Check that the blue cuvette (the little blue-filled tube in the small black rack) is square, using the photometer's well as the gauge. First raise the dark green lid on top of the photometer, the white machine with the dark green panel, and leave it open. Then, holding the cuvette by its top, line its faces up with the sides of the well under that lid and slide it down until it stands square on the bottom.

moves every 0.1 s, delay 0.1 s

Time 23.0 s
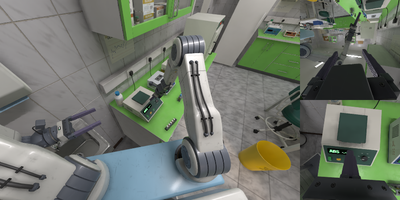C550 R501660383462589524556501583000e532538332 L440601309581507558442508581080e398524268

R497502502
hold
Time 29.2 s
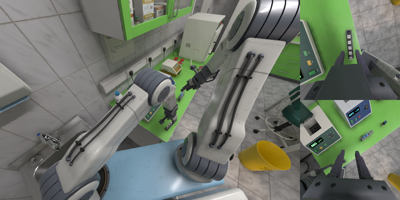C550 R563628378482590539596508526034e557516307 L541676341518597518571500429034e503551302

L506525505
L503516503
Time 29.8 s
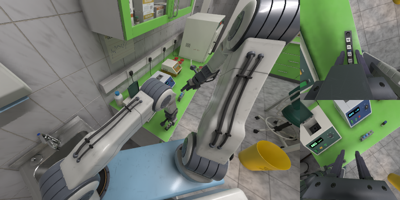C550 R563628378482590539596508526034e557516307 L544686343518597518571500429034e505562304

L500500499500500500475
hold
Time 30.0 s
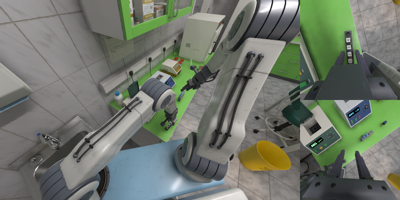C550 R563628378482590539596508526034e557516307 L544686343518597518571500429034e506562304

hold
L500500500500500500497
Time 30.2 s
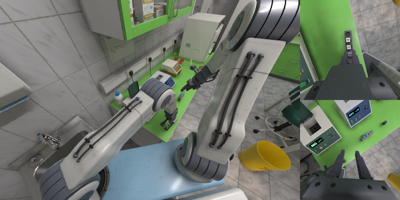C550 R563628378482590539596508526034e557516307 L544686343518597518571500430012e506562304

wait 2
L499496500
L499489500
L500477500
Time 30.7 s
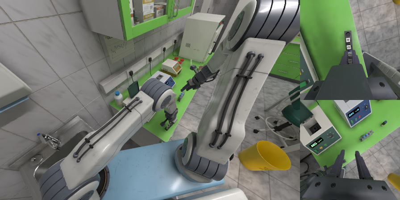C550 R563628378482590539596508526034e557516307 L544686343518597518571500429012e506562304

L500466500500499500500
L499458501500493500500
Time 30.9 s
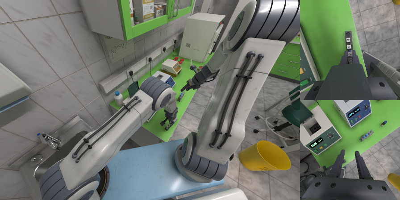C550 R563628378482590539596508526034e557516307 L544683343518597518571500430012e505559304

L497455503500486500500
L492456507500480500500
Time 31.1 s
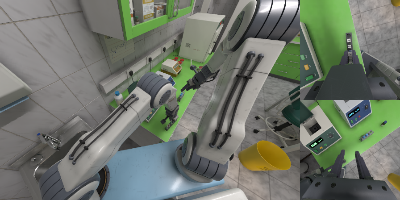C550 R563628378482590539596508526034e557516307 L544676343518597519573500431012e503553302

L487459511500478500500
L480465517500478500500
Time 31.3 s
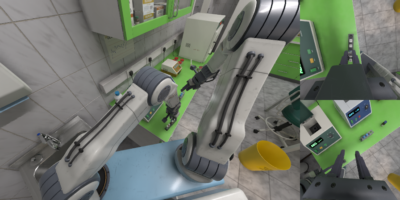C550 R563628378482590539596508526034e557516307 L543668344516596521580500440012e502547300

L475471522500478500500
L470479526500477501500
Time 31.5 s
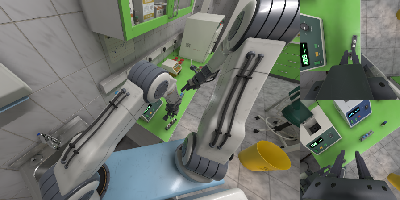C550 R563628378482590539596508526034e557516307 L540661346513596523587500451012e499543299

L468486528500477501500
L466492530500478500500
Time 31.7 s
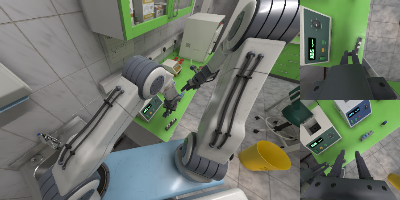C550 R563628378482590539596508526034e557516307 L535657351510596524593500463012e496540299

L466495530500478500500
L465498530500478500500
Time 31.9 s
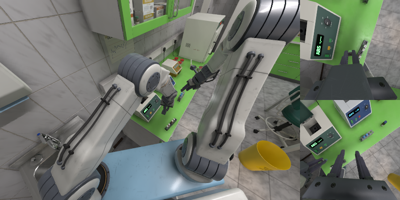C550 R563628378482590539596508526034e557516307 L529655356506597525597500477012e494540301

L465499530500478500500
L465499530500478500500
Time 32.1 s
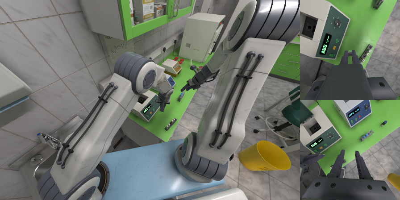C550 R563628378482590539596508526034e557516307 L523655361503597526599500490012e491540304

L465499531501478500500
L465499530501477501500
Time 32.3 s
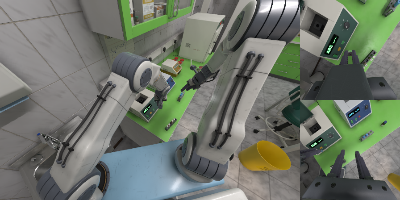C550 R563628378482590539596508526034e557516307 L517655367500597526600499503012e488541307

L465499530500478501500
L465499530500478500500
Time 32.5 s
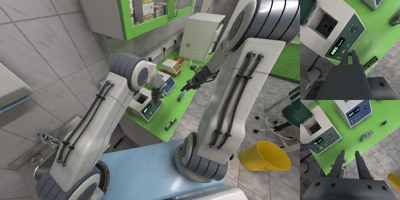C550 R563628378482590539596508526034e557516307 L511655372496597526599500517012e486543309

L465499530500478500500
L466499530500477500500
